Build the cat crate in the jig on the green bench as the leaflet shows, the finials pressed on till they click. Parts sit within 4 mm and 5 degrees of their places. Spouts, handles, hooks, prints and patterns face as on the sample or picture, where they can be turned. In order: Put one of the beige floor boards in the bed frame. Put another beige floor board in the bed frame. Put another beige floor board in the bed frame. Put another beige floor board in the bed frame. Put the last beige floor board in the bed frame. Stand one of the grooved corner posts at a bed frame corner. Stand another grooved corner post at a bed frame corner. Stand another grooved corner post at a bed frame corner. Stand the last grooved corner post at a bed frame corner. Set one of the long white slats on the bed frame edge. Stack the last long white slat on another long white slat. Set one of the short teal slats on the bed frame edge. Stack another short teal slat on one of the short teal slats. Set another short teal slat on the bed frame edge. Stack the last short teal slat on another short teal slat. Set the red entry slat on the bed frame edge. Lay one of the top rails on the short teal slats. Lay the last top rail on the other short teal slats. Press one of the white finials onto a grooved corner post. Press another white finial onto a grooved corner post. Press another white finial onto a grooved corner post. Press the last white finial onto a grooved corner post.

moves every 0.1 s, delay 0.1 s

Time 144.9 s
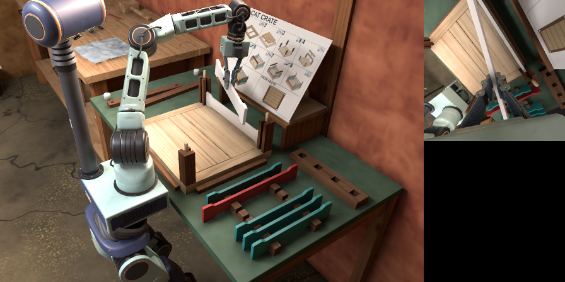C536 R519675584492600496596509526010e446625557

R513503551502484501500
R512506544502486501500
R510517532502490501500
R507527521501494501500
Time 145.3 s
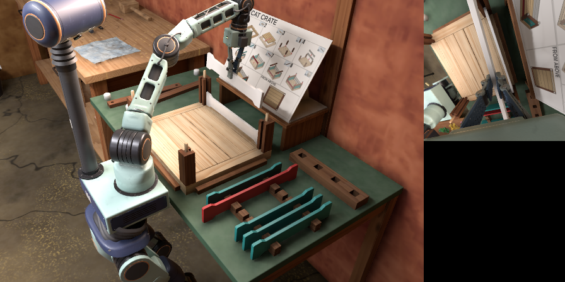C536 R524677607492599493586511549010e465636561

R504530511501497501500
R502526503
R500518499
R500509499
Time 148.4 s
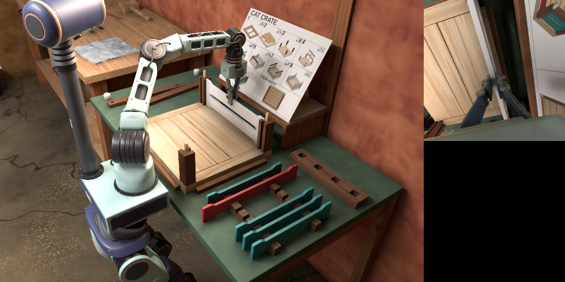C536 R525711612501600499583500555010e449643570

hold
hold
R500500500500500500500
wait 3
R500500500500500500518
hold
hold
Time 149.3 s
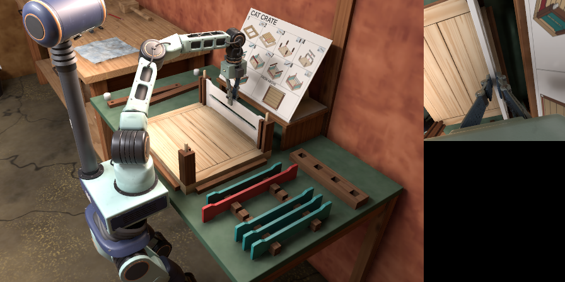C536 R525711612501600499583500555015e448643570

hold
hold
hold
R500498500
R500493500
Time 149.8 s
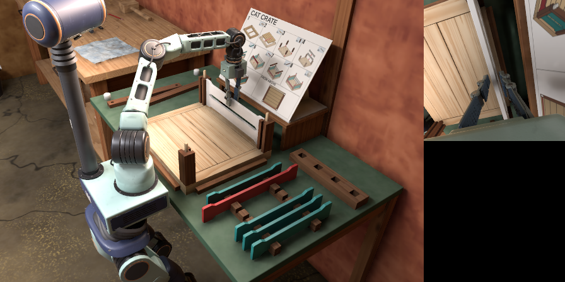C536 R525711612501600499583500555028e448643570

R501484497500501501500
R501471491500503501500
R502464482500508500500
R502467467500515500500
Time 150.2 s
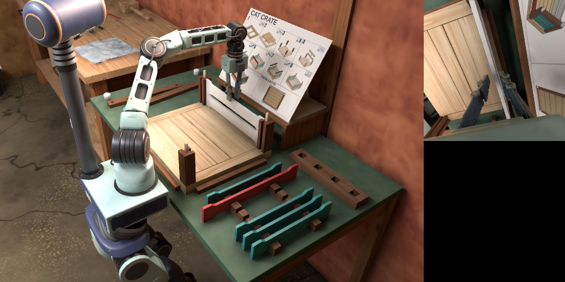C536 R525702610501600499585500552028e449640568

R503478454499520500500
R505488446499524500500
R505496443499525500500
R505500441499526500500e490492495
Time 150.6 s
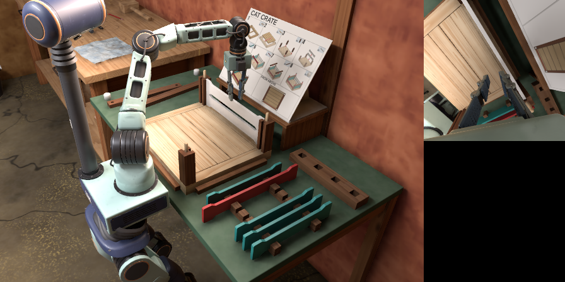C536 R527693589501600499597499523028e445632563

R505500441499526500500e493495497
R505500442499526500500e498496496
R505500441499527500500e502497496
R505501440499527500500e505498498
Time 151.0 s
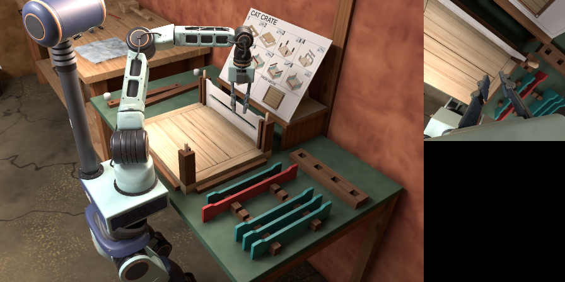C536 R529693563501600500599499483028e442628560

R505507441499526500500e510501500
R505520441499526500500e515505503
R505533441498526500500e520510505
R505542441498526500500e526513506
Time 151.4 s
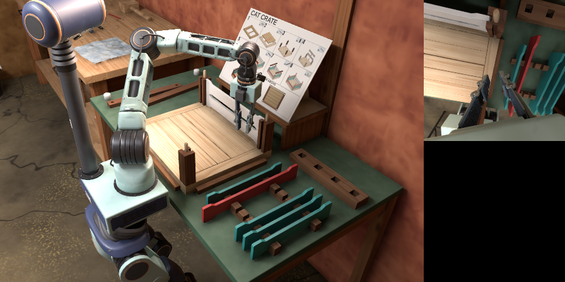C536 R532699537501600500584500446028e446628559

R504547445499524500500e532515505
R504548451499521499500e533516504
R503548461499517499500e531517503
R501545478499510500500e524516503
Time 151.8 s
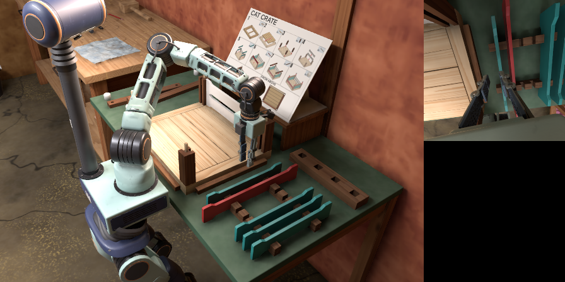C536 R534719515501600500561499421028e460634561

R500541490499505500500e516515504
R500532497e509513505
R500522500e506509504
R500513501e503505503
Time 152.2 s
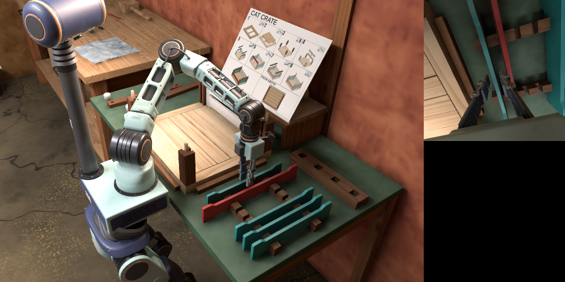C536 R534736510500600499555499417028e468640562

R500507501
hold
hold
hold
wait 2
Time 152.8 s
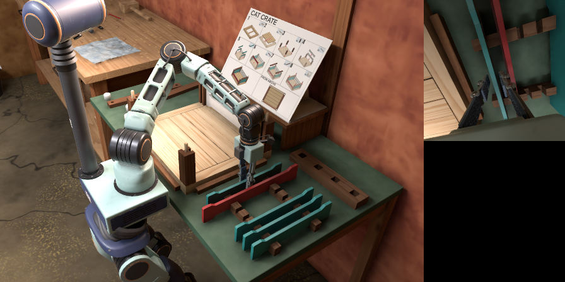C536 R534738511501600499555499417028e469641563

R500500500500500500472
hold
hold
hold
hold
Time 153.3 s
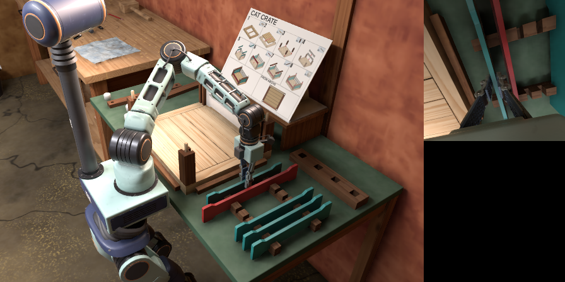C536 R534738511501600499555499417011e469641563

hold
R500497500
R500489500
R500478500
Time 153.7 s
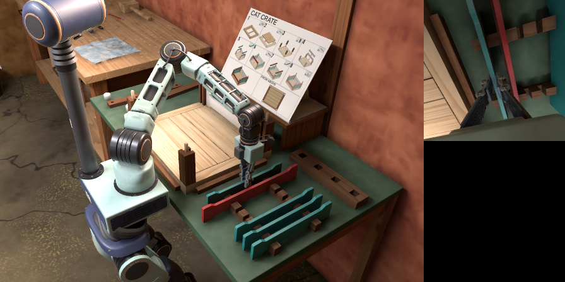C536 R534738510501600499555499417010e469641563

R501464500e489488496
R501454500e487486495
R500448501e487483493
R500447502e487483492
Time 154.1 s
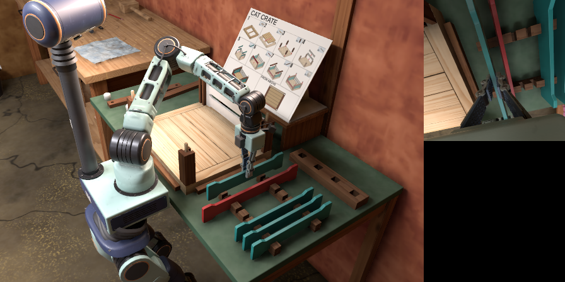C536 R534723510501600499555498417010e465636561

R499446504e487485492
R494447511e483487495
R485447525501500501500e473490499
R477448539e465494503
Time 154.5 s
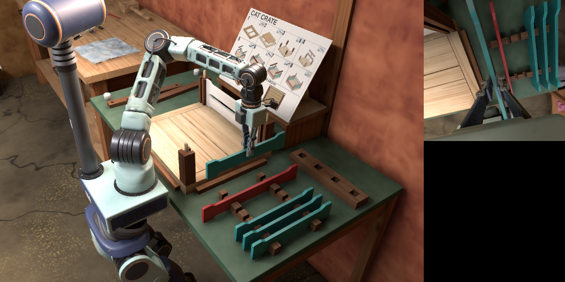C536 R533700513501600499555498417010e458629558

R471454549502499501500e461499506
R468465554502500502500e461503508
R466481555502500502500e458500502
R466492556502500502500e456498497
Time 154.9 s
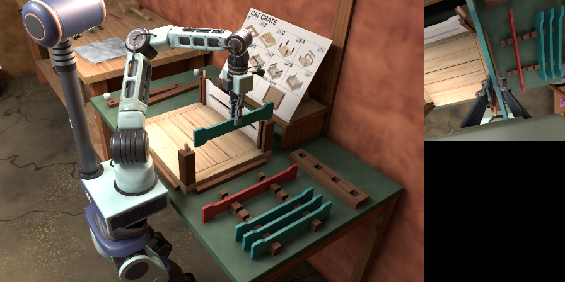C536 R521681532501600501555500416010e441629561

R465498556502500502500e457495491
R466500557502500502500e461498492
R466501557e465497490
R466501555502500501500e470499491
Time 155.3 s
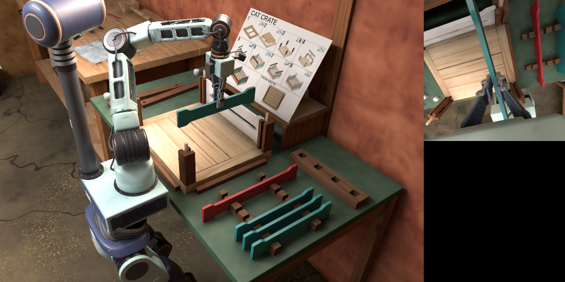C536 R506679556499600502555503416010e422628559

R466500555503500501500e475497488
R466500556503499502500
R466500555e485498492
R466501555502500501500e487499494
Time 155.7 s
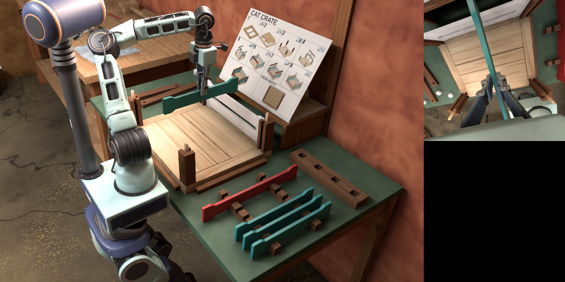C536 R491679579497600505555505417010e411628555

R466500555502500501500e490504500
R466500555503500501500e494509506
R467501556e497511508
R467501554502500502500e503503504
